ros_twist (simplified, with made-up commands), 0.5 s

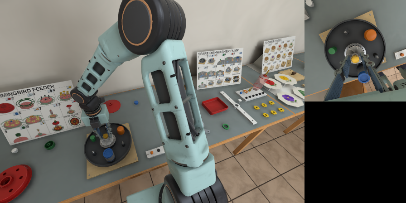R 404 228 140, -1 0 -100, -10 -100 0, 34. Base. Camera -3 110 728, 67 -22 -71, -31 -95 0

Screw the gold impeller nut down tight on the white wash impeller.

twist: {linear: {x: -0.001, y: 0.000, z: 0.000}, angular: {x: 0.00, y: 0.00, z: -0.01}}
gripper: {position: 0.000}
cmd_vel: {linear: {x: 0.000, y: 0.000}, angular: {z: 0.000}}
